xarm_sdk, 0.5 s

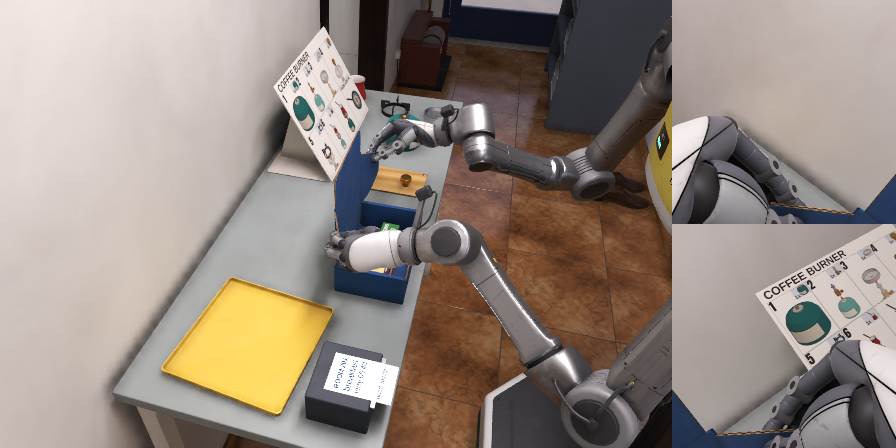R 647 -177 188, 64 58 -51, 67 -74 1, 0, tips 18 45 134, 26 59 135, 8 61 136, -11 47 60. L 659 114 186, 59 -63 -50, -73 -69 0, 0, tips 17 -44 134, 26 -57 136, 7 -61 136, -11 -47 60. Base. Camera 480 854 875, 19 -74 -65, -97 -24 0
right.set_servo_cartesian([646.6, -177.3, 187.5, 178.9, -59.6, 43.4])
right.set_gripper_position(0)
right.move_thumb(17.6, 44.9, 134.3)
right.move_index(26.0, 59.0, 135.2)
right.move_middle(7.6, 60.6, 136.5)
right.move_ring(-10.7, 46.9, 60.1)
left.set_servo_cartesian([658.5, 114.4, 186.4, 180.0, -60.0, -46.7])
left.set_gripper_position(0)
left.move_thumb(17.4, -43.7, 133.8)
left.move_index(25.9, -57.1, 135.8)
left.move_middle(7.2, -60.6, 135.7)
left.move_ring(-10.9, -46.8, 60.4)
base.move(0.0, 0.0, 0.0)

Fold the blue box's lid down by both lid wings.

right.set_servo_cartesian([623.2, -151.4, 182.6, 179.0, -59.9, 35.6])
right.move_thumb(17.6, 55.9, 130.3)
right.move_index(24.6, 53.3, 132.6)
right.move_middle(6.0, 49.7, 131.7)
right.move_ring(-10.7, 47.0, 60.2)
left.set_servo_cartesian([632.4, 90.6, 181.8, 180.0, -59.8, -38.5])
left.move_thumb(17.4, -54.6, 129.7)
left.move_index(24.0, -49.3, 132.8)
left.move_middle(5.9, -52.8, 131.8)
left.move_ring(-10.8, -46.0, 60.7)
base.move(0.1, -0.1, 0.0)
